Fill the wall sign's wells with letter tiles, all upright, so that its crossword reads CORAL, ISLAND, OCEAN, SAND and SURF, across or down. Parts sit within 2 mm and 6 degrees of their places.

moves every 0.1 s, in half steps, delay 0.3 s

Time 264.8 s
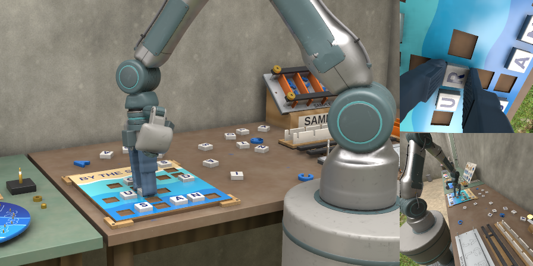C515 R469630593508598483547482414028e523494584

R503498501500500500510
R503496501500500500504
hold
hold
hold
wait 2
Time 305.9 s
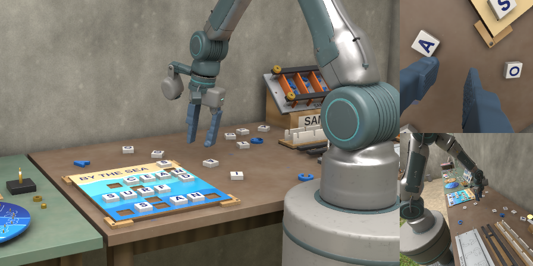C515 R493621671484598507410482541037e545492609

R541502580500464500500
R541502580501464502500
R543502580503462501500
R543502580502462499500
R542504578502464499500
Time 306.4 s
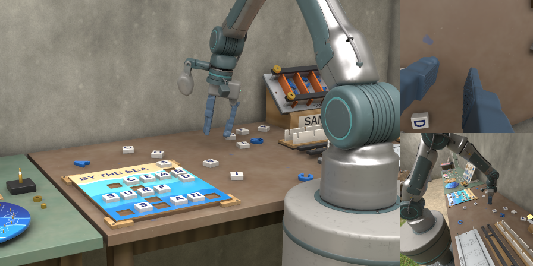C515 R504622693482598501402482507037e549499623

R543504580502464499500
R542504578500464500500
R539506577500466500500
R537506571502468499500
R532504558502472499500
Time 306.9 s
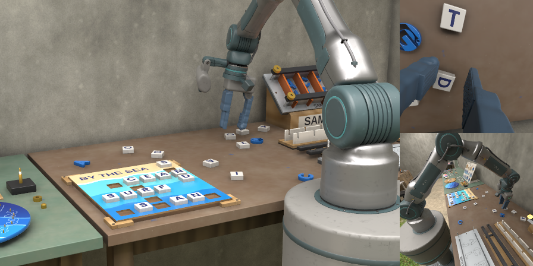C515 R517623718483598494406482470037e554514642

R528502545502478499500
R517500530502486499500
R510498518502494499500
hold
hold
